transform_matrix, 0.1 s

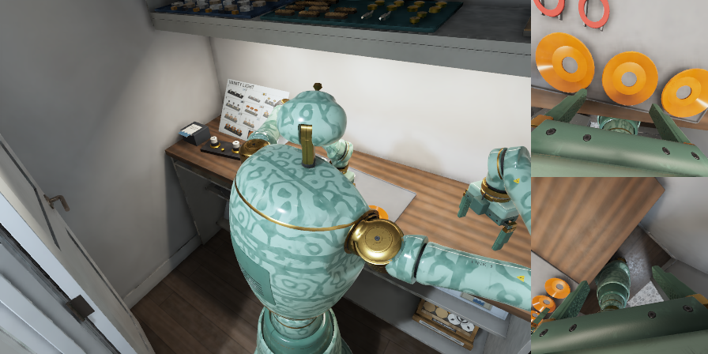R 370 -336 1087, -2 0 -100, -39 -92 1, 110. L 345 132 916, -1 2 -100, 17 -98 -2, 110. Base. Camera -362 -483 1772, 42 66 -63, 79 -60 -10
right matrix: 0.920 -0.391 -0.019 0.370 -0.391 -0.920 -0.002 -0.336 -0.017 0.009 -1.000 1.087; gripper: 0.110
left matrix: 0.985 0.174 -0.008 0.345 0.174 -0.984 0.023 0.132 -0.004 -0.024 -1.000 0.916; gripper: 0.110
base: 0.000 0.000 0.000

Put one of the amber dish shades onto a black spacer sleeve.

right matrix: 0.920 -0.391 -0.019 0.370 -0.391 -0.920 -0.001 -0.336 -0.017 0.009 -1.000 1.087
left matrix: 0.987 0.163 -0.003 0.344 0.163 -0.986 0.013 0.126 -0.001 -0.013 -1.000 0.900
